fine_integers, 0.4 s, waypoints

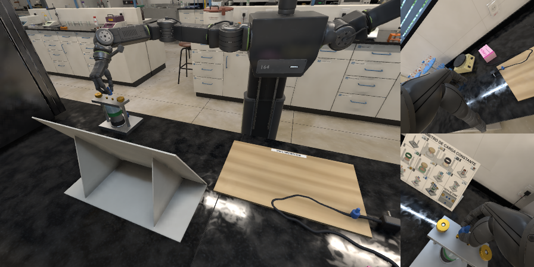R 275 -698 1088, 7 21 -97, 96 -29 0, 10, tips 12 28 104, 20 50 106, 5 51 105, -9 35 47, -18 36 43. L 443 290 1239, 0 0 -100, -100 0 0, 81, tips 13 10 103, 18 -89 104, 3 -90 105, -11 -90 102, -24 -88 86. Base. Camera 993 -233 1424, -79 -11 -60, -11 99 -5
27547,-69755,108753,-24100,-17810,-2775,1017,1152,2765,10434,2014,4953,10551,457,5132,10494,-876,3502,4689,-1831,3560,4272,44317,28995,123878,22219,-22194,-18,8060,1262,1033,10331,1775,-8903,10426,337,-8952,10525,-1056,-9012,10209,-2367,-8787,8574,0,0,0

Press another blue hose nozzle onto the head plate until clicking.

27626,-69671,108752,-24100,-17808,-2774,0,1428,4358,9896,1828,4021,10201,459,4502,10235,-800,3432,4746,-1765,3469,4356,44307,29052,123877,22218,-22194,3,8060,1261,1033,10331,1775,-8903,10426,337,-8952,10525,-1056,-9012,10209,-2367,-8787,8574,4,14,5
